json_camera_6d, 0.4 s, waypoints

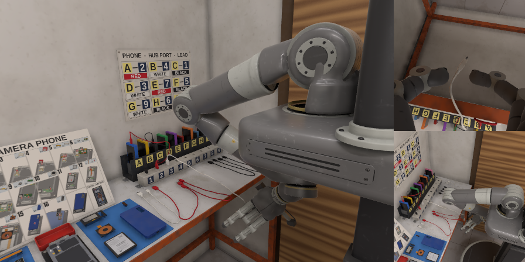R 201 305 909, -36 55 76, -71 37 -60, 28, tips 0 -27 158, 30 123 159, 0 24 160, -30 125 157. Base. Camera 1267, -4 -96 -27
{"arm": {"position": [0.201, 0.305, 0.909], "rotation": [0.605, 0.753, -0.258, -0.711, 0.365, -0.600], "gripper": 0.028, "thumb": [0.000, -0.027, 0.158], "index": [0.030, 0.123, 0.159], "middle": [0.000, 0.024, 0.160], "ring": [-0.030, 0.125, 0.157]}, "base": [0.000, 0.000, 0.000]}

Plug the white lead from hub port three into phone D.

{"arm": {"position": [0.201, 0.293, 0.913], "rotation": [0.628, 0.736, -0.251, -0.603, 0.257, -0.755], "gripper": 0.028, "thumb": [0.000, -0.027, 0.157], "index": [0.030, 0.125, 0.156], "middle": [0.000, 0.025, 0.160], "ring": [-0.030, 0.124, 0.157]}, "base": [0.000, 0.000, 0.000]}
